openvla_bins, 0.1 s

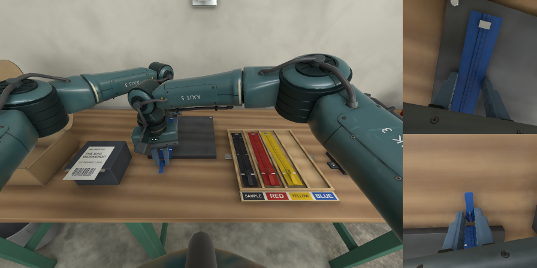R -119 81 468, 0 78 62, -98 12 -15, 16. L -125 -22 602, 0 78 63, 100 -2 4, 39. Base. Head 0 39. Camera 1192, 0 -78 -63

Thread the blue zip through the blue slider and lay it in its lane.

128 128 128 128 128 128 22 127 130 126 128 127 129 80 128 128 128 128 128
